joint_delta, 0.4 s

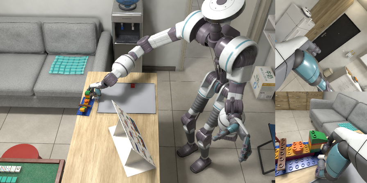R joints 44 49 -41 89 13 -76 114, 742 -491 12, 31 8 -95, 25 -97 0, 13, tips 24 34 133, 26 82 135, 8 54 92. L joints 31 17 35 138 -11 -78 94, 542 621 524, 96 21 -16, 22 -98 0, 119, tips 21 14 152, 30 -130 154, 6 -130 154. Torso joints 519. Base. Camera 1315 1076 1616, -39 -62 -68, -85 53 0

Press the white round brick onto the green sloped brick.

R498497501495496508503498t500502500i500498500m500500500 Lt500500500i500500500m500500500 B500500500
